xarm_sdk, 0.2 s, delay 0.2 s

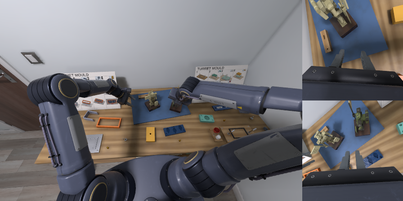R 421 -216 242, 42 -2 -91, -49 -85 -21, 15. L 555 48 117, 6 -50 -87, -91 33 -25, 45. Base. Camera 49 -12 743, 62 -10 -78, -15 -99 0
right.set_servo_cartesian([421.4, -216.2, 242.0, -166.9, -21.5, -34.7])
right.set_gripper_position(113)
left.set_servo_cartesian([554.6, 47.6, 117.3, -163.6, -25.4, -117.3])
left.set_gripper_position(350)
base.move(0.0, 0.0, 0.0)

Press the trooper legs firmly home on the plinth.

right.set_servo_cartesian([420.8, -216.5, 242.3, -166.9, -21.5, -34.7])
left.set_servo_cartesian([510.4, 86.5, 206.0, -156.7, -11.4, -124.2])
